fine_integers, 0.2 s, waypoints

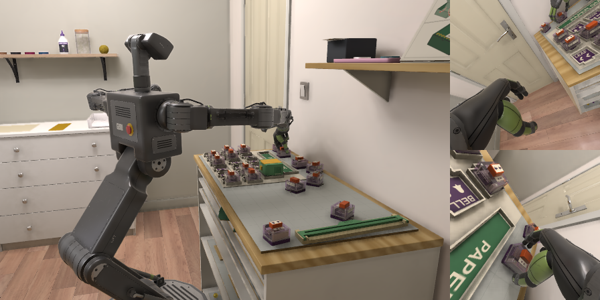R 705 -157 905, 30 -16 -94, 47 88 -1, 66, tips 15 6 124, 24 88 125, 6 88 125, -10 40 66, -22 39 59. L 422 361 1000, 0 0 -100, -94 34 0, 60, tips 15 -9 125, 24 -84 125, 7 -84 126, -10 -41 66, -21 -39 59. Base. Camera -673 -1222 1339, 66 71 -24, 73 -68 -1
70519,-15661,90495,6728,27198,-1256,6643,1492,625,12438,2371,8756,12543,616,8780,12547,-1015,4034,6564,-2153,3906,5927,42162,36083,99962,18003,-25746,20,5995,1506,-941,12465,2378,-8440,12548,685,-8432,12558,-989,-4058,6558,-2105,-3911,5947,0,0,0

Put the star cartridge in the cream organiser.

70509,-15625,89971,6628,27295,-1199,6725,1579,651,12434,2374,8737,12544,618,8810,12544,-1026,4117,6426,-2123,3909,5902,42156,36080,99968,17996,-25738,43,5982,1501,-971,12465,2373,-8423,12548,687,-8413,12555,-995,-4065,6491,-2090,-3898,5779,-34,-52,-2
